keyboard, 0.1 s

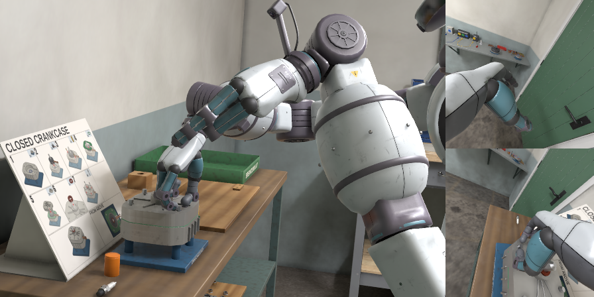R -71 395 1478, 0 100 1, -60 1 -80, 8, tips 24 38 133, 26 79 135, 9 54 92. L -34 148 998, -78 61 14, 14 -4 99, 68, tips 21 2 153, 21 -118 155, 9 -54 93. Base. Camera 1380, 1 17 99, 100 -7 0

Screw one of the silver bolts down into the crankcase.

R> r1 s1 q9 L> x1
